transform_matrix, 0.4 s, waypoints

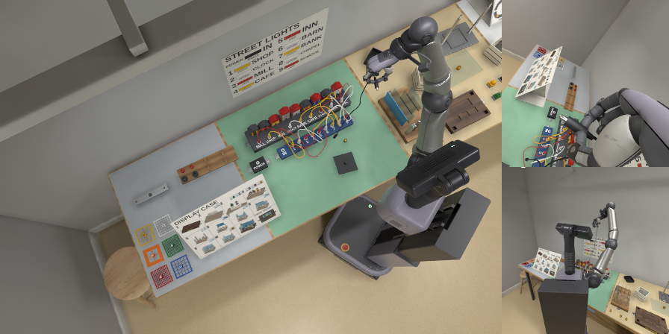R 367 -174 648, -14 18 -97, 79 61 0, 1, tips 14 29 90, 16 46 91, 5 38 53, -8 36 47. Base. Camera 295 443 1687, 22 -17 -96, -82 -56 -9
matrix: -0.590 0.794 -0.144 0.367 0.773 0.608 0.182 -0.174 0.233 -0.004 -0.973 0.648; gripper: 0.001; thumb: 0.014 0.029 0.090; index: 0.016 0.046 0.091; middle: 0.005 0.038 0.053; ring: -0.008 0.036 0.047
base: 0.000 0.000 0.000

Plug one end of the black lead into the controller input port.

matrix: -0.673 0.582 -0.457 0.346 0.481 0.813 0.328 -0.096 0.562 0.001 -0.827 0.648; thumb: 0.017 0.049 0.077; index: 0.020 0.027 0.076
